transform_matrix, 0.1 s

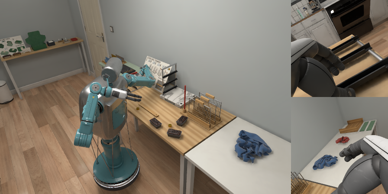R 419 -196 1249, 35 80 -49, 92 -39 1, 96, tips 15 -12 123, 21 106 124, 4 106 125. L -58 643 829, -38 -6 -92, 47 84 -25, 39, tips 15 -20 124, 21 -74 125, 4 -74 125. Base. Camera 952 -1103 1871, -38 76 -52, 91 40 -8
right matrix: 0.183 0.920 0.346 0.419 0.456 -0.391 0.799 -0.196 0.871 0.011 -0.491 1.249; gripper: 0.096; thumb: 0.015 -0.012 0.123; index: 0.021 0.106 0.124; middle: 0.004 0.106 0.125
left matrix: -0.792 0.475 -0.383 -0.058 0.533 0.844 -0.057 0.643 0.297 -0.249 -0.922 0.829; gripper: 0.039; thumb: 0.015 -0.020 0.124; index: 0.021 -0.074 0.125; middle: 0.004 -0.074 0.125
base: 0.000 0.000 0.000

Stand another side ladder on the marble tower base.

right matrix: 0.183 0.920 0.346 0.419 0.456 -0.391 0.799 -0.196 0.871 0.012 -0.492 1.249
left matrix: -0.785 0.480 -0.392 -0.065 0.540 0.840 -0.055 0.642 0.302 -0.255 -0.918 0.810; index: 0.021 -0.073 0.125; middle: 0.004 -0.073 0.125
